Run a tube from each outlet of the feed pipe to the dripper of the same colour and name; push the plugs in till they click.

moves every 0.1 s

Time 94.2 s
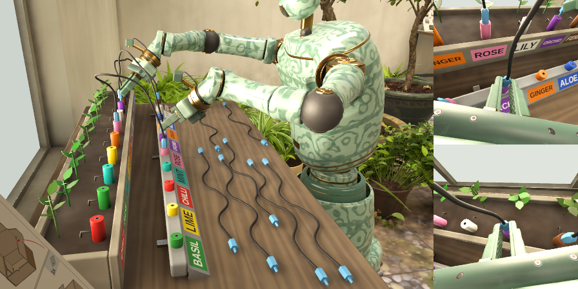C522 R421574550437568462449501586013e491541634 L462587505427564525533500594014e557555444

R500506500e500500500 L500506500
R501507500500500499500 L500507500500500499500
R501510500 L501510500499500498500
R501514500501500498500 L501514500499500497500
R501516500502500497500 L501516500
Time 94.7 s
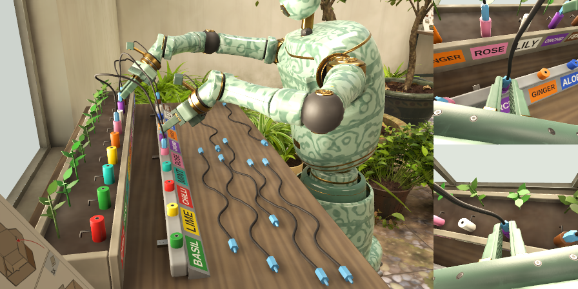C522 R421577551437567462449501586013e491542634 L462589505427563525533500595014e557556444

R500519500503500496500 L500519500499500495500
R500521500503499495500 L500521500499500493500
R499520499 L500522500
R499520500502500495500
R499517500
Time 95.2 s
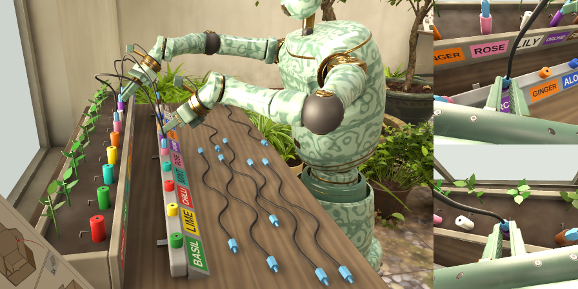C522 R421579551438569463449501586013e491543633 L462590505427564525532500595014e556557444

R499510500502500497500 L500513501499500496500
R499503499501500499500 L500506501500500497500
R499498499500500500500 L500501500500501499500
R499493499499499501500 L500497501500501500500
R499492500
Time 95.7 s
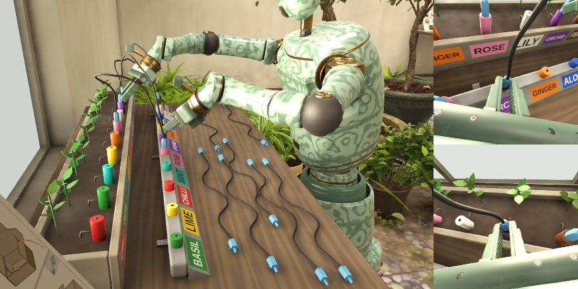C522 R421579551438569463449501586013e491543634 L462590505428564525533500594014e557557444

R500492500499500502500 L501496501500500501500
hold
hold
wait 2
R500492500498500502523 L501496501501500501523
hold
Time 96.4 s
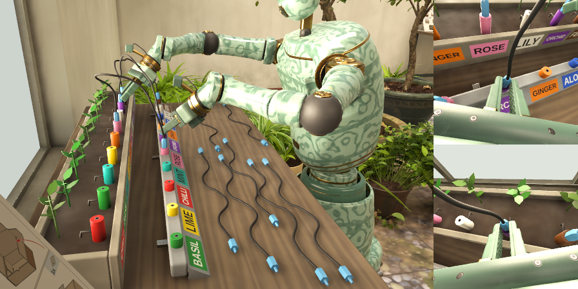C522 R421579551438569463449501586015e491543634 L462590505428564525533500594019e557556444

hold
R500501500500500501500
hold
hold
L501500500
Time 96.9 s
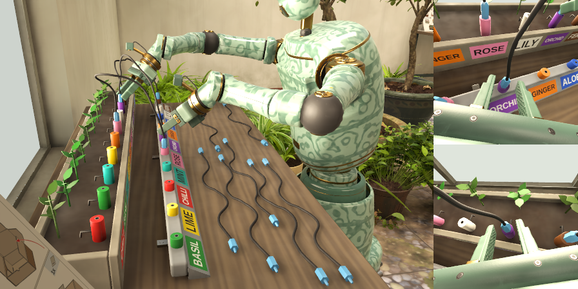C522 R421577550437568462449501586036e491542634 L462589505427563526533499594037e557556444

hold
hold
hold
R511492503 L504493499499500500500
R523485506501500500500 L508486498
